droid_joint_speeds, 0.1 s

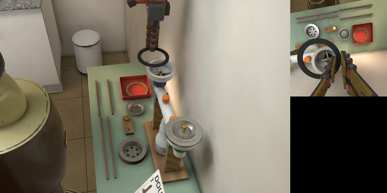R joints -19 9 27 90 0 55 25, 556 180 393, -3 -1 -100, 11 99 -1, 11. Torso joints 419. Camera 351 -675 1011, 15 69 -71, 98 -19 2

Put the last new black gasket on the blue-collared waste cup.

[0.03, 0.25, 0.01, -0.20, 0.01, -0.06, -0.14, 1.00, 0.000]
